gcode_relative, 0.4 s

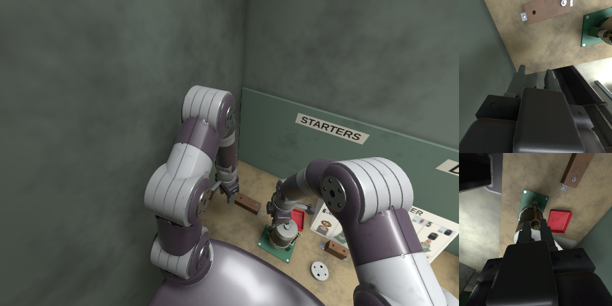R 337 19 225, 0 0 -100, 89 45 0, 22. L 337 231 222, -1 0 -100, -43 -90 0, 42. Base. Camera 10 39 927, 57 32 -75, 48 -88 0

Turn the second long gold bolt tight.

T1 G91 G1 X0.4 Y0.4 Z0.3 A0.0 B0.1 C0.4 S4.4
